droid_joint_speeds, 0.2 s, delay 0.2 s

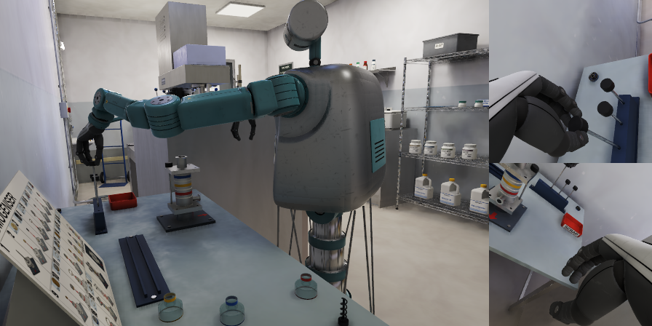R joints 96 55 -83 127 77 -63 31, 421 -128 258, 0 0 -100, 70 71 0, 38, tips 14 20 124, 24 73 125, 7 73 125. L joints 80 46 -60 60 55 -68 27, 654 433 224, 0 0 -100, -96 -27 0, 17, tips 16 -30 124, 24 -63 125, 6 -61 125. Torso joints 366. Base. Camera -372 1018 393, 56 -81 -18, -82 -57 -3

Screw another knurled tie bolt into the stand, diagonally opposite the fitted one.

[0.00, 0.01, 0.00, 0.00, 0.01, 0.00, -0.01, 0.60, 0.000, 0.000, 0.000, 0.000, 0.000, 0.000, 0.000, 0.000, 0.000, 0.20, 0.41, 0.10, 0.76, 0.68, -0.34, -0.60, 0.98, 0.000, 0.000, 0.000, 0.000, 0.000, 0.000, 0.000, 0.000, 0.000, -0.002, 0.000, 0.000, 0.00]
